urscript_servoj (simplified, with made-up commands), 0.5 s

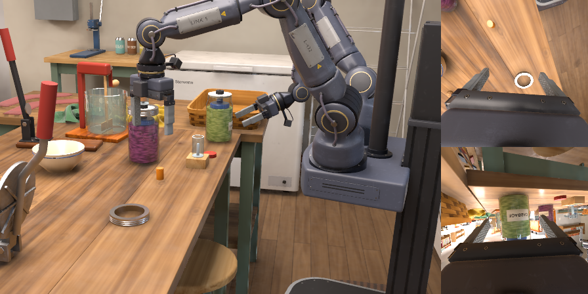R joints -1 37 -17 139 -43 -58 -7, 453 -132 78, 76 50 -42, -55 84 0, 110. L joints 2 27 -36 72 -1 74 38, 466 472 193, 0 0 -100, -94 33 0, 110. Torso joints 453. Base. Camera -172 1571 530, 37 -88 -29, -92 -39 3
right: servoj([-0.0187, 0.6393, -0.3007, 2.4190, -0.7515, -1.0054, -0.1135])
right: rq_move(1)
left: servoj([0.0385, 0.4709, -0.6201, 1.2649, -0.0233, 1.2922, 0.6546])
left: rq_move(0)
set_torso([0.453])
set_base([0.000, 0.000, 0.0000])

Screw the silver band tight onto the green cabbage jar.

left: servoj([0.3160, 0.6664, -0.6382, 1.1407, 0.1512, 1.1766, 0.7277])
set_base([0.000, 0.000, -0.0002])
